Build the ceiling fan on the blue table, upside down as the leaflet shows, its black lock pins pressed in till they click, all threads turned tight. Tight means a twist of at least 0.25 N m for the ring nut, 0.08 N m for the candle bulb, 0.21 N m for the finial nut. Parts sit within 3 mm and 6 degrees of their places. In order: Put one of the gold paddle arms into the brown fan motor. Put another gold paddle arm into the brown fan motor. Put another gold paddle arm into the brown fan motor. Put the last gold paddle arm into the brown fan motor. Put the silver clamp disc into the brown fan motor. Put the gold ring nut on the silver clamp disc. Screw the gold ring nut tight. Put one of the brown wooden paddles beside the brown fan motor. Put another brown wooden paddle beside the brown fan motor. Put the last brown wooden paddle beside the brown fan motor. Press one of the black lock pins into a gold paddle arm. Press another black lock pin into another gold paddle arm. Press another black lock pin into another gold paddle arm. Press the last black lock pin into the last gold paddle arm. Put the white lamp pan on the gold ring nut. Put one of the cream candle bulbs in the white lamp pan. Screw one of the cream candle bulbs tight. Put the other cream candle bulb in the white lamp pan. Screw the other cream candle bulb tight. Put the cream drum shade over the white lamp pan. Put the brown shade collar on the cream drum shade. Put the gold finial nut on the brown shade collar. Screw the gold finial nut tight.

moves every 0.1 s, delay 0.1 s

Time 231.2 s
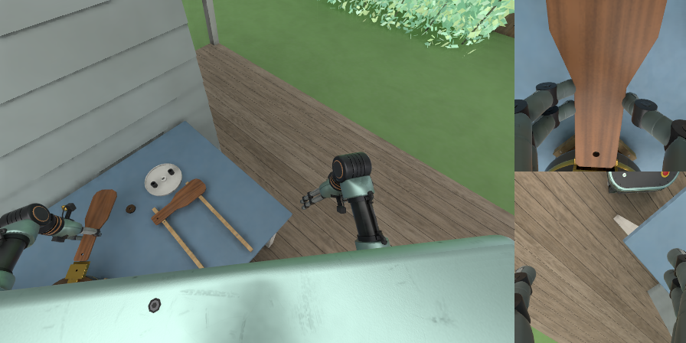C560 R561669316500600500401500490126t500425646i512574647m488574647e575630240 L344696293499600505600501502043t500530645i512470646m488470646e382604228

L501502495500499500500
L501501494
L501499494500500500500
L501498494
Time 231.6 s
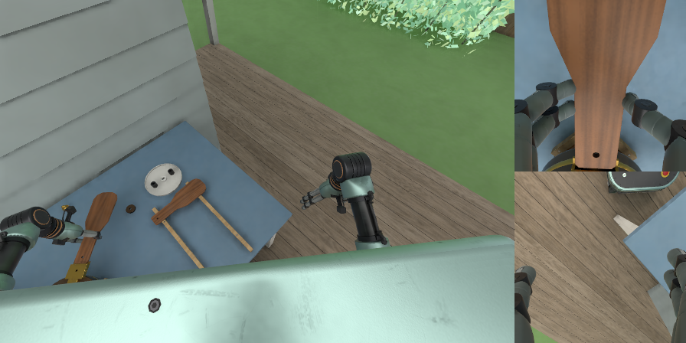C560 R561669316500600500401500490126t500425646i512574647m488574647e575630240 L344697291499600505600501503043t500530645i512470646m488470646e382604227

L501498494
L501499493
L501498493
L501497494
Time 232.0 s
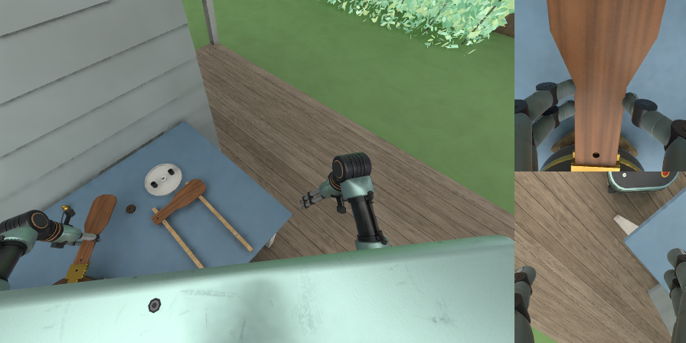C560 R561669316500600500401500490126t500425646i512574647m488574647e575630240 L344697289499600505600501503043t500530645i512470646m488470646e382603225

L501498493
L501498493
L501498494
L501498494
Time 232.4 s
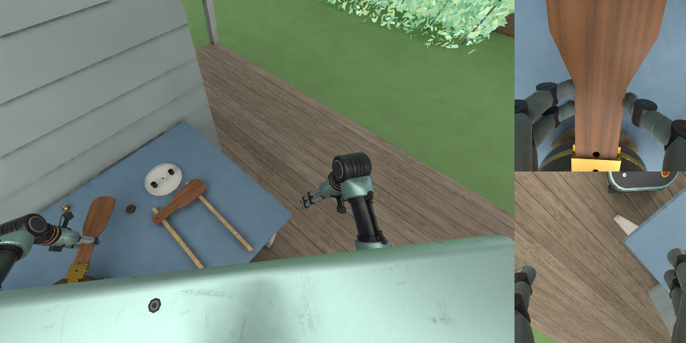C560 R561669316500600500401500490126t500425646i512574647m488574647e575630240 L344697286499600505600501503043t500530645i512470646m488470646e381601222

L501499494
L501499493
L501498493
L502498494
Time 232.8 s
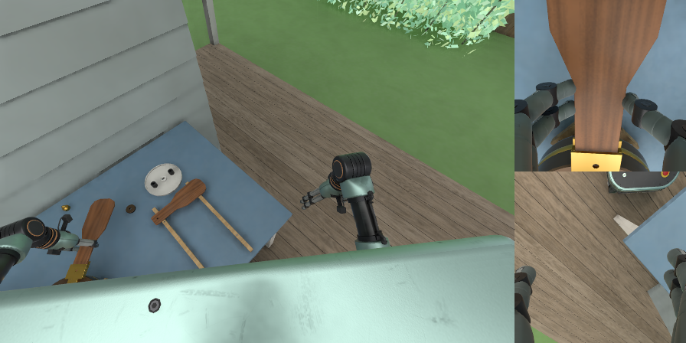C560 R561669316500600500401500490126t500425646i512574647m488574647e575630240 L344697284499600505600501503043t500530645i512470646m488470646e380600220

L502499494
L501498493
L501498493
L501498494
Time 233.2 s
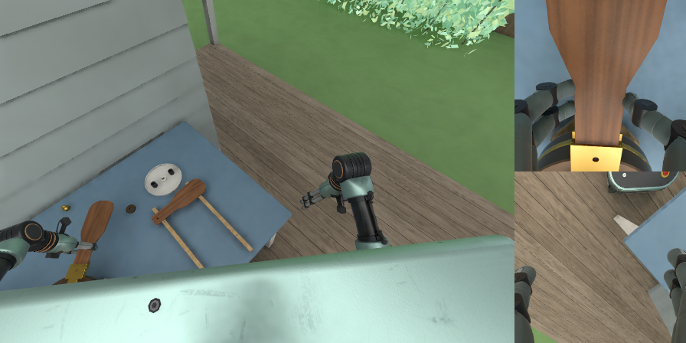C560 R561669316500600500401500490126t500425646i512574647m488574647e575630240 L345697281499600505600501503043t500530645i512470646m488470646e379598218

hold
L501499499
hold
hold
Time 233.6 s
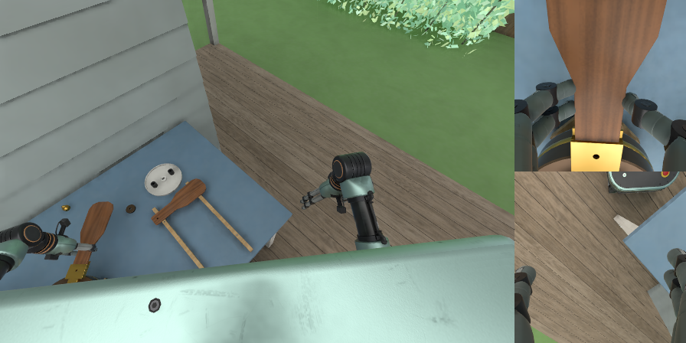C560 R561669316500600500401500490126t500425646i512574647m488574647e575630240 L345697281499600505600501503043t500530645i512470646m488470646e379598218

Lt500485496i500513497m500513497
Lt500497500i500502500m500502500
Lt500501500i500499500m500499500
Lt500502500i500498500m500498500
Lt500503500i500497500m500497500
Lt500506500i500494500m500494500
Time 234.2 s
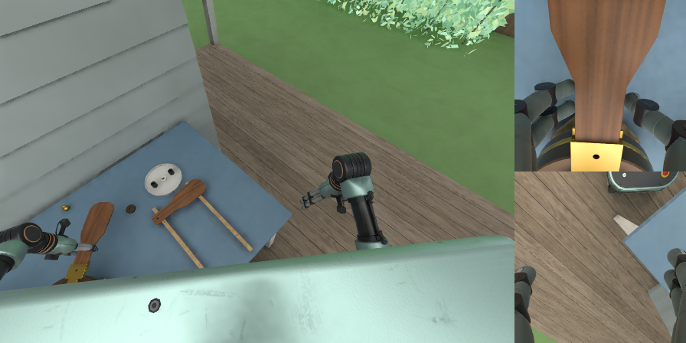C560 R561669316500600500401500490126t500425646i512574647m488574647e575630240 L345697281499600505600501503049t500533645i512467647m488467646e379598218

Lt500511500i500490500m500490500
hold
hold
hold
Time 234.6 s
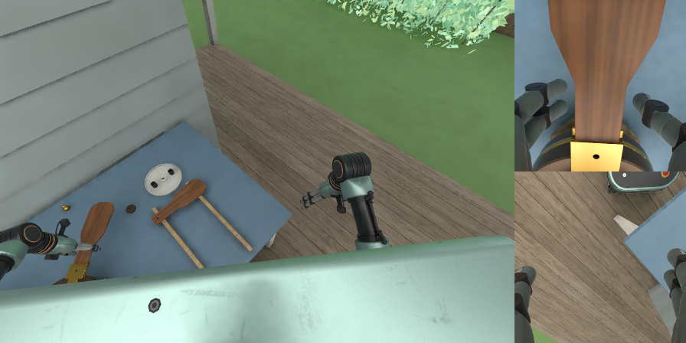C560 R561669316500600500401500490126t500425646i512574647m488574647e575630240 L345697281499600505600501503069t500544645i512458647m488457646e379598218

hold
L501498499
hold
L501497499
L501492498
L501480498
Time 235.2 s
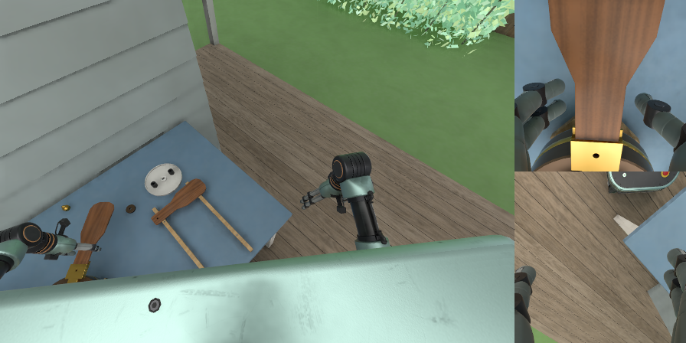C560 R561669316500600500401500490126t500425646i512574647m488574647e575630240 L345695280499600505600501503069t500544645i512458647m488457646e378596217

L505470503498505500500
L515463515494515500500
L526467528494522499500
L535481538499523499500
